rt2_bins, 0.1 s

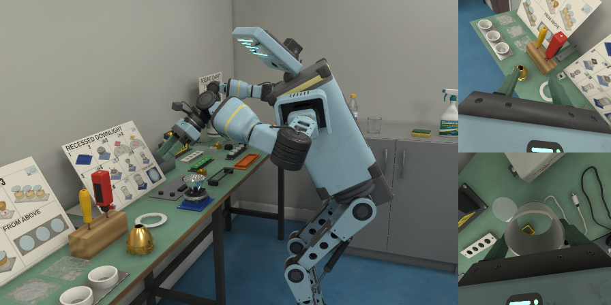R 570 -527 120, 1 0 -100, -55 -84 0, 95. L 480 524 276, 63 41 -65, 55 -84 0, 60. Base. Camera 34 1678 647, 20 -94 -29, -98 -19 -3

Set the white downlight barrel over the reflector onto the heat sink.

0 130 142 137 128 128 137 70 128 128 128 128 128 128 116 128 128 128
